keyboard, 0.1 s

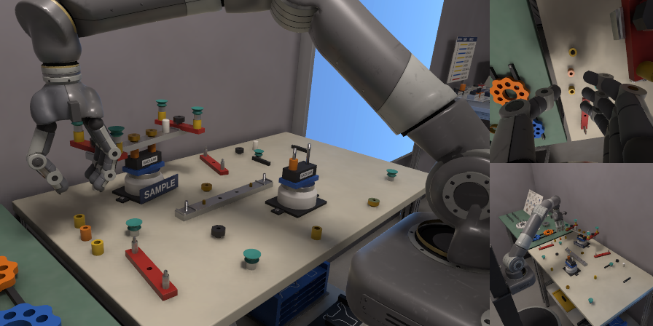R -289 297 689, 5 100 2, 83 -5 56, 36, tips 0 -30 176, 30 28 178, 0 29 178, -30 29 178. Base. Camera 428, 2 34 94, 100 -6 0

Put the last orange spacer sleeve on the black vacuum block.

> d1 f14
